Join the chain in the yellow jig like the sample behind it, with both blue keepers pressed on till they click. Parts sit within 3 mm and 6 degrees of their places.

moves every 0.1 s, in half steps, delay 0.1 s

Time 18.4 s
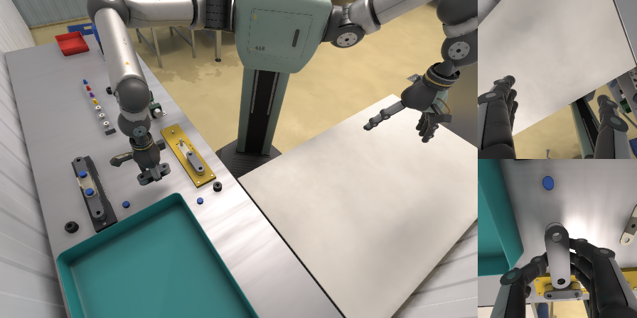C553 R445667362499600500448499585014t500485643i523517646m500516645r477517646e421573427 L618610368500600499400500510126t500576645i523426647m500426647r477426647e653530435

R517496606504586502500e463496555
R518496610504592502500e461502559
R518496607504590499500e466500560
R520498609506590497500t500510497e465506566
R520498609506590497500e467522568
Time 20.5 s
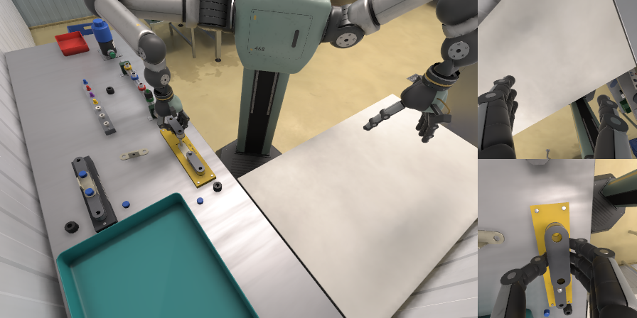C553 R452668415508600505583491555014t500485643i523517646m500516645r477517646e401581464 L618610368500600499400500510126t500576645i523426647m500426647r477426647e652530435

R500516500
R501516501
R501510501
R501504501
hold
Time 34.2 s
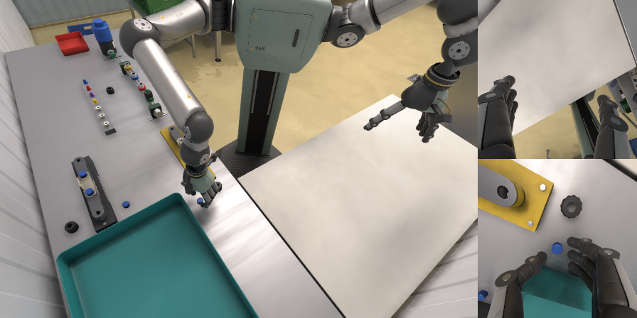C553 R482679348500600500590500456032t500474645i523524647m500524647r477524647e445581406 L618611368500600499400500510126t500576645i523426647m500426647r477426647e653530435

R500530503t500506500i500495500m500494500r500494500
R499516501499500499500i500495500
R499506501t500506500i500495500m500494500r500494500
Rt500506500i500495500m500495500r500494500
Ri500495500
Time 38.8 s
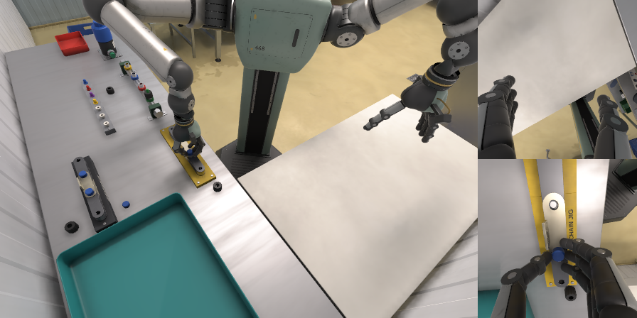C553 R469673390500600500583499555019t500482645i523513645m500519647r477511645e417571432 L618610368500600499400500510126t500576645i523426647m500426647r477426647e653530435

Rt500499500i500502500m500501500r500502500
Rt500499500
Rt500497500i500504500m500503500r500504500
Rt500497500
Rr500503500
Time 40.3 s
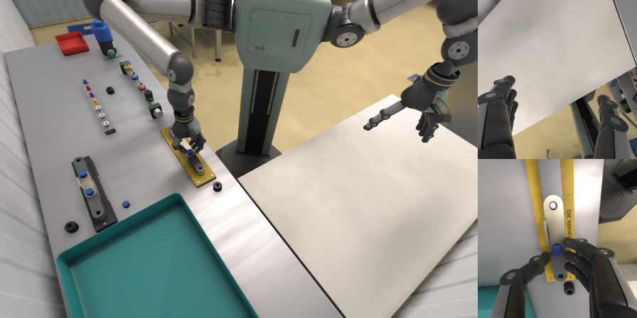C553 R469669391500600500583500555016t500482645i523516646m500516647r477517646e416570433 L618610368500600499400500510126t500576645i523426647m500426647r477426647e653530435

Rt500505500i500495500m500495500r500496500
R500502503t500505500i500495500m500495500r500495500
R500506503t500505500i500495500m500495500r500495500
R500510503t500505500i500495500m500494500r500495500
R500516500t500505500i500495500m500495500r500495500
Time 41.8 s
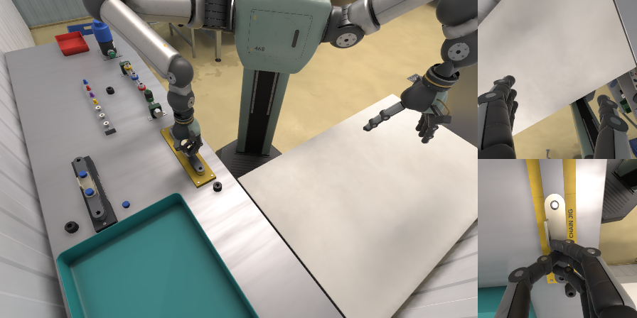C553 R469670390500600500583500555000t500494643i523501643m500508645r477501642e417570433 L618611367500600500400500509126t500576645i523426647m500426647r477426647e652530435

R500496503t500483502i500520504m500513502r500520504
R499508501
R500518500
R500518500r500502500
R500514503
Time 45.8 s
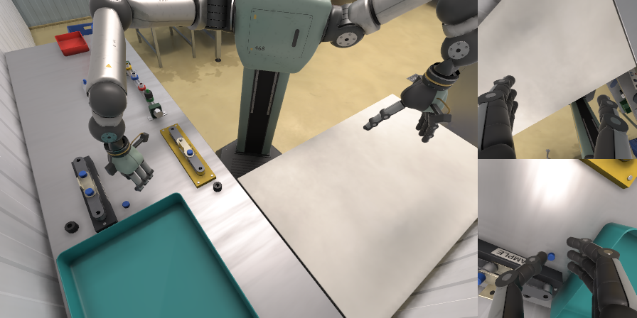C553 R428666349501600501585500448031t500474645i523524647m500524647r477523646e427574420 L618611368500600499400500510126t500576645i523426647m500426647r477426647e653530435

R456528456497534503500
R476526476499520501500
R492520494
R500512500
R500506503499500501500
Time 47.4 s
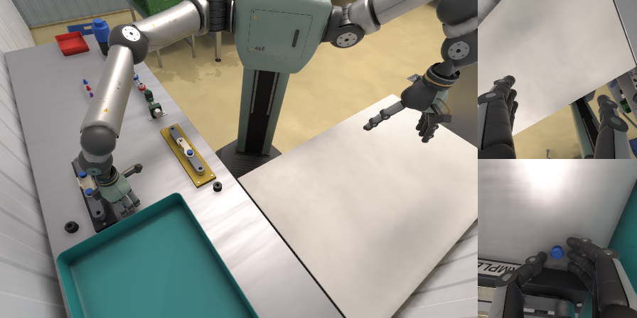C553 R421685342500600500575500434030t500475645i523523647m500523647r477523646e434587412 L618610368500600499400500510126t500576645i523426647m500426647r477426647e653530435

R501504504t500505500i500495500m500495500r500496500
Rt500505500i500495500m500495500r500496500
Rt500505500i500495500m500495500r500496500
Rt500502500m500499500r500496500
Rt500503499i500500499m500498499r500501500
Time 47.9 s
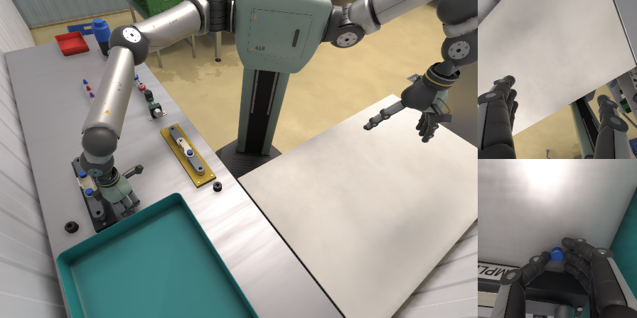C553 R421686342500600500575500434019t500481645i523515647m500518647r477516646e434588412 L618610368500600499400500510126t500576645i523426647m500426647r477426647e653530435

Rt500506497i500499499m500496498r500500499
Rt500508497i500498499m500495498r500498499
Rr500498499
R500500503m500494499r500498500
R500488503
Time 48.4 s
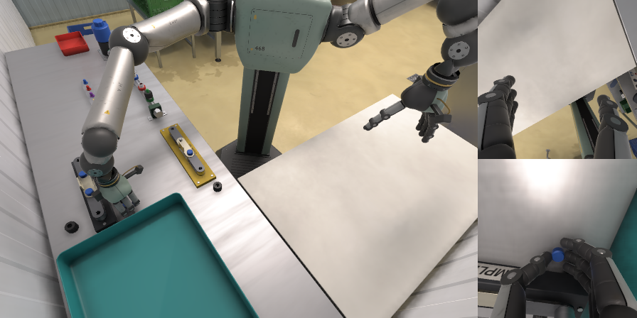C553 R421686342500600500575500434017t500483644i523513645m500518646r477515645e434588412 L618610368500600499400500510126t500576645i523426647m500426647r477426647e653530435

R501470504m500493499
R502438509500498500500t500506498i500499500m500491498r500499500
R508412517500492500500
R523408541500478500500
R539420567500464500500e450436561
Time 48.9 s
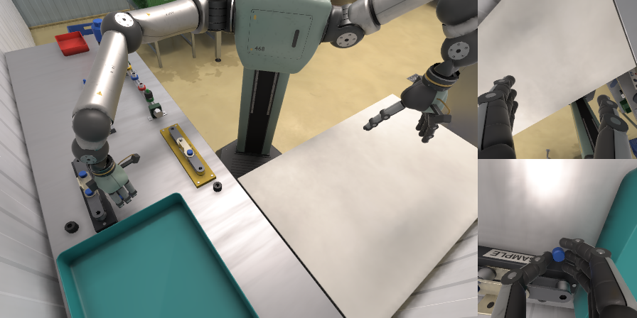C553 R423669346500600500580500440017t500484644i523512645m500519647r477513646e428577418 L618610368500600500400500510126t500576645i523426647m500426647r477426647e653530436

R550450589501450499500e447450569
R558480604501442499500
R563496613501438499500
R565500614503436500500
R567500614503434500500i500499500m500490497r500499500e467500556
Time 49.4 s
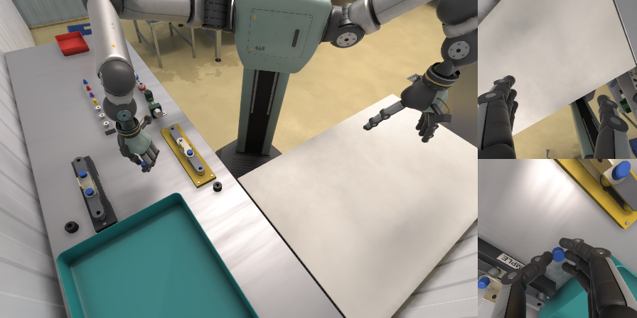C553 R439662374499600499600501491017t500484644i523512645m500519647r477513645e412570439 L618610368500600500400500510126t500576645i523426647m500426647r477426647e653530435

R567498614503434497500e473498554
R566500613503436497500
R565502611501438499500
R553506589501448499500
R539512567503462500500
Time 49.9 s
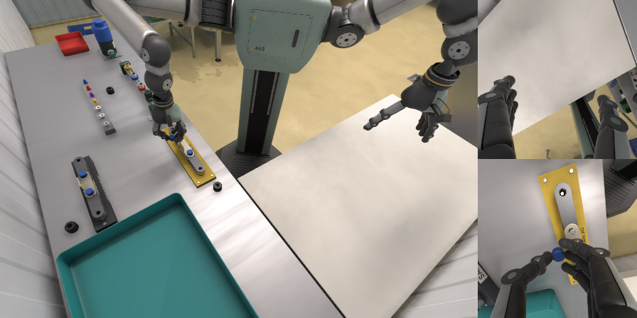C553 R455663402500600499588501547017t500484644i523511645m500519647r477513645e406572452 L618610368500600499400500510126t500576645i523426647m500426647r477426647e653530435

R522518539503478500500
R510522518501490499500
R503520506
R501516501
R501510501
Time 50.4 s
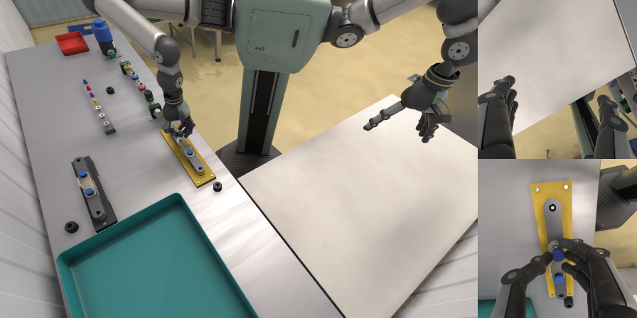C553 R458668407500600500583500556017t500484644i523511645m500519647r477513645e405574452 L618610368500600499400500510126t500576645i523426647m500426647r477426647e652530435

hold
R500500503
hold
Rt500505499m500489496
hold
hold
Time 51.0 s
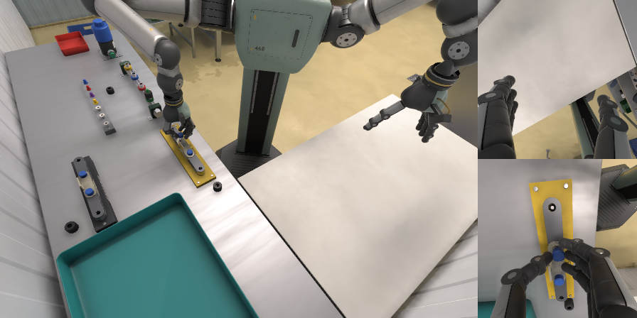C553 R458669407500600500583500556017t500483645i523511645m500518647r477513645e405575452 L618610368500600499400500510126t500576645i523426647m500426647r477426647e653530435

R499502499
R497508494
R499516496e505500488
R499520499e503502489
R500516500e503502492
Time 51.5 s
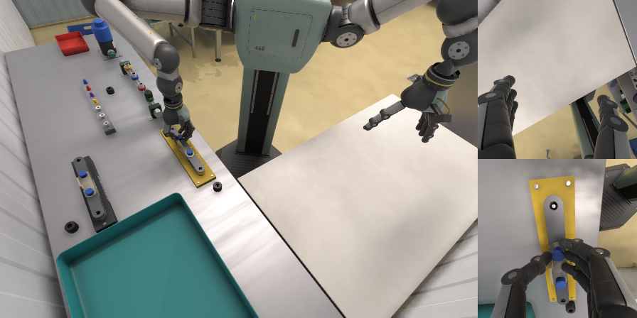C553 R458672406500600500583500555017t500483645i523511645m500518647r477513645e406575450 L618610368500600499400500510126t500576645i523426647m500426647r477426647e653530435

R501510501
hold
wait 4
Rt500504499m500495499
Rt500499500m500499500
Ri500501500m500501500r500501500
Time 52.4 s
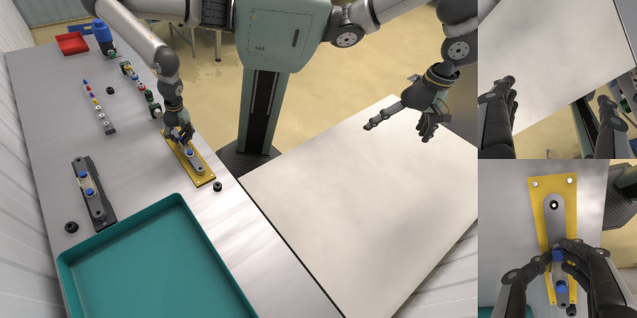C553 R458673406500600500583500556019t500482645i523511645m500519647r477513645e406575450 L618610368500600499400500510126t500576645i523426647m500426647r477426647e653530435

R500498503t500499500
Rt500499500i500502500m500501500r500502500
Rt500499500i500502500m500501500r500502500
Rt500496500i500505500m500504500r500505500
Ri500504500r500504500
Ri500505501m500502500r500504501
Ri500504501m500499500r500503501
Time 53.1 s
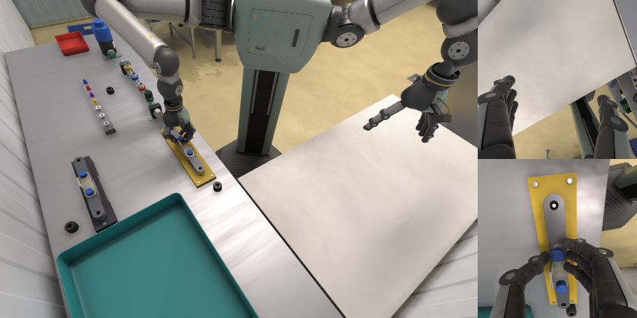C553 R458673406500600500583500556027t500478645i523516645m500523647r477517646e406575450 L618610368500600499400500510126t500576645i523426647m500426647r477426647e653530435

Ri500504501r500503501
R501498501
R501492501
R501484501
R501480501t500504500i500497500m500496500r500497500
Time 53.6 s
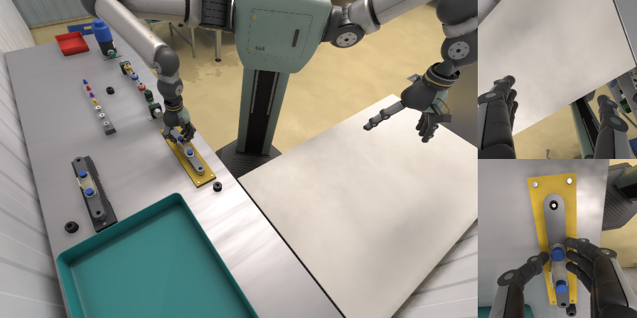C553 R458673406500600500583500556026t500477645i523520646m500521647r477520647e406575450 L618610368500600499400500510126t500576645i523426647m500426647r477426647e653530435

R501482504t500506500i500495500m500494500r500495500
R503486503m500494500r500495500
Rt500506500i500495500m500494500r500495500
R501500501t500506500i500495500m500494500r500495500
R500502503t500506500i500495500m500494500r500495500
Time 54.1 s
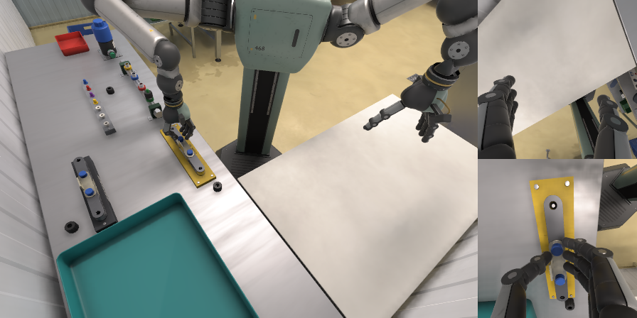C553 R458669406500600500583500556013t500484645i523515647m500514647r477515647e406574451 L618610368500600499400500510126t500576645i523426647m500426647r477426647e653530435

R500504503t500506500i500495500m500494500r500495500
R501508501t500506500i500495500m500494500r500495500
R501514501t500506500i500495500m500494499r500495500
R499522501t500501499i500495500r500495500
R499528501t500506497i500498499m500496499r500498499
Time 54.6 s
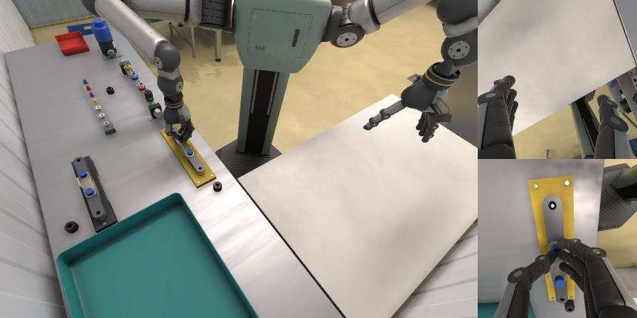C553 R458670407500600500583500556001t500489646i523507647m500508647r477507647e406575450 L618610368500600499400500510126t500576645i523426647m500426647r477426647e653530435

R497536500t500517492i500494497m500492497r500494497
R497538500t500526485i500490494m500487495r500490494
Rt500528484i500490494m500487495r500490494
R503528506t500525486i500494497
R504514507m500488497r500497499
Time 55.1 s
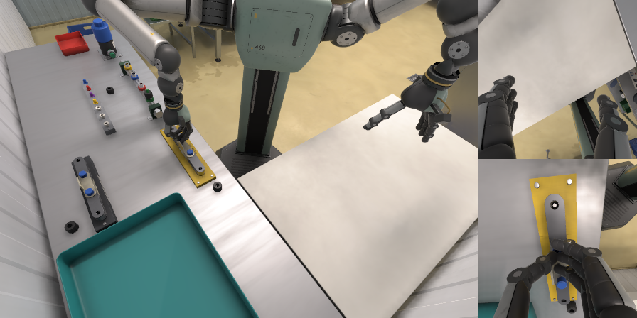C553 R458671406499600499583502555000t500493643i523498642m500505643r477498642e406575450 L618611368500600499400500510126t500576645i523426647m500426647r477426647e652530435

R504502507t500520489i500502501m500490498r500500501
R505492506t500506496i500511504m500500501r500510503
R504488504t500490500i500519505m500511502r500517504
Rt500484502i500522505m500513502r500522504
R500502503m500512502
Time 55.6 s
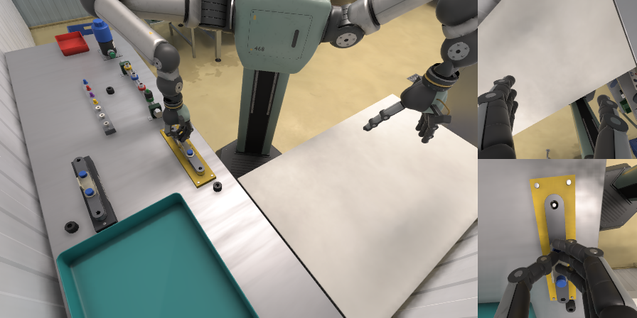C553 R458670406500600500583500556000t500493642i523505644m500509645r477505644e406575451 L618611367500600500400500510126t500576645i523426647m500426647r477426647e653530435

R499514501i500509501m500507501e503496495
R499520501e503500492
R500516500
R501510501
Rt500499500
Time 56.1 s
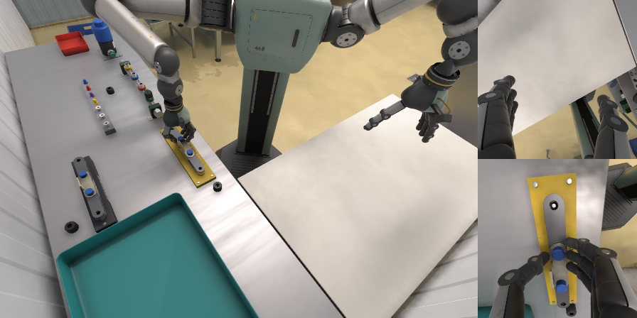C553 R458674406500600500583500555025t500478645i523521647m500521647r477521647e406576450 L618610368500600499400500510126t500576645i523426647m500426647r477426647e653530435

hold
hold
R501500501t500504500i500497500m500496500r500497500
Rt500505500i500495500m500495500r500495500
Rt500505500i500495500m500495500r500495500
Rt500504500i500495500m500499500r500495500
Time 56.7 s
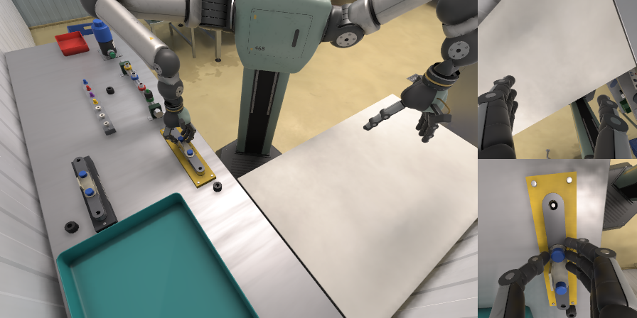C553 R458674406500600500583500555021t500480645i523519647m500519647r477519647e406576450 L618610368500600499400500510126t500576645i523426647m500426647r477426647e653530435

Rt500503499i500500499m500497499r500500499
Rt500506497i500499499m500496498r500498499
R499498501
R500494503t500507498i500498500m500494498r500496499
R500490503
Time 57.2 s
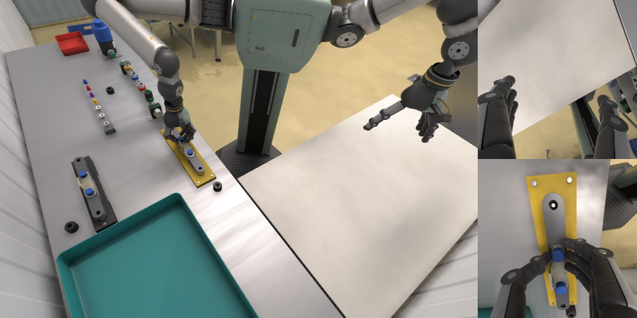C553 R458674406500600500583500556018t500483644i523515646m500519647r477518647e406576450 L618610368500600499400500510126t500576645i523426647m500426647r477426647e653530435

R501486501
R501488501t500505498
hold
Rt500505498i500499500m500492498r500499500
hold
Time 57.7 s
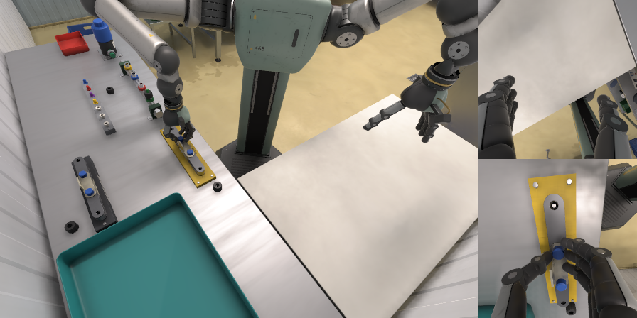C553 R458672406500600500583500556017t500484645i523513646m500519647r477514646e406575450 L618610368500600499400500510126t500576645i523426647m500426647r477426647e653530435

hold
R501484501t500502499m500496499
R501464501t500501500m500500499
R500434503t500498500i500502500m500502500r500501500
R501406501t500494501i500506501m500506501r500505501
R501392501t500490501i500510501m500508501r500509501e507448520
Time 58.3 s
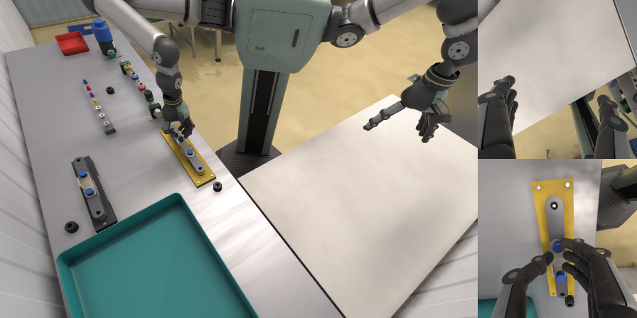C553 R458665406500600500583500556015t500485644i523513646m500517646r477514646e406573452 L618610368500600500400500510126t500576645i523426647m500426647r477426647e653530435

R501396501t500488501i500512501m500510500r500512501e516430521
R500424500t500487500i500512500m500511499r500513500e516440515
R500456500t500487500i500512500m500511499r500513500e511466506
R499480501t500488500i500512500m500512500r500512500
Rt500488500i500512500m500511500r500511500
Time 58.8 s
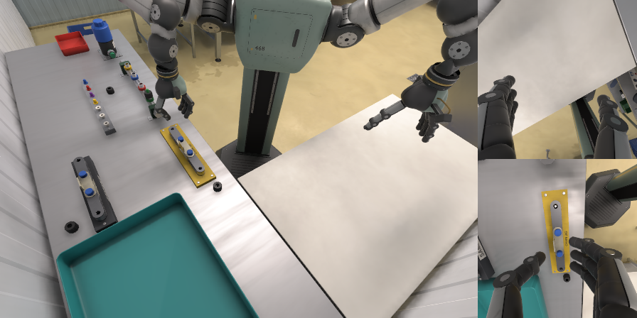C553 R458642406500600500583500556046t500468645i523530647m500532646r477531647e408559458 L618610368500600499400500510126t500576645i523426647m500426647r477426647e653530435

Rm500507500
Rm500503500
hold
hold
hold
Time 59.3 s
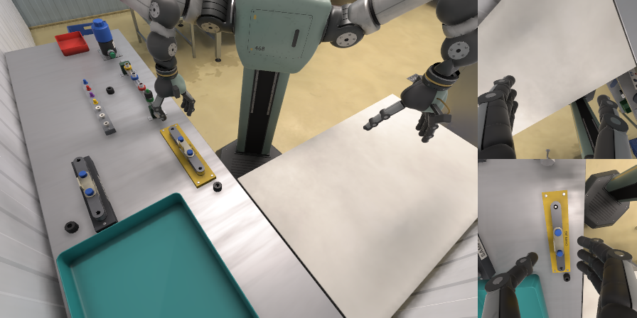C553 R458641406500600500583500556064t500459645i523540647m500540647r477540647e408559458 L618610368500600499400500510126t500576645i523426647m500426647r477426647e653530435

hold
hold
hold
hold
hold
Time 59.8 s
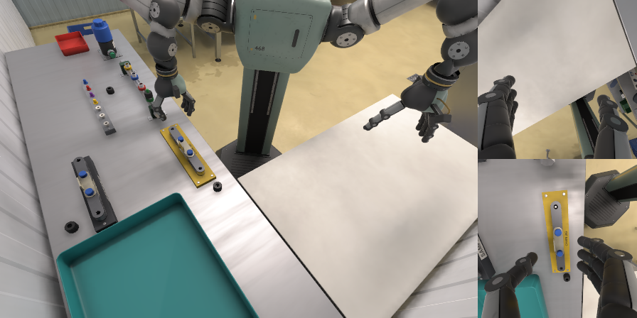C553 R458641406500600500583500556064t500458645i523540647m500540647r477540647e408560458 L618610368500600499400500510126t500576645i523426647m500426647r477426647e653530435

done
